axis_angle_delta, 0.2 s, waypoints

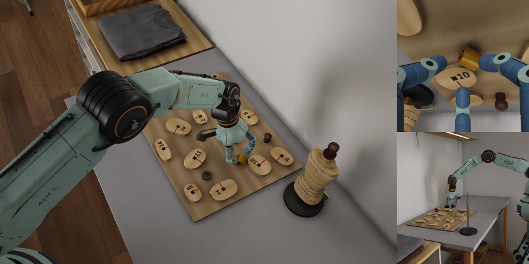R 671 -48 71, 14 -25 -96, 89 46 1, 41, tips 0 -28 146, 25 14 146, -25 14 146. Base. Camera 162 -385 961, 43 43 -80, 73 -68 2

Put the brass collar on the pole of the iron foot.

position: 0.0 -0.2 -0.7; rotation: -0.24 0.50 0.83 0.1; gripper: 4.1; thumb: 0.0 0.0 0.0; index: 0.0 0.0 0.0; middle: 0.0 0.0 0.0
base: 0.0 0.0 0.0
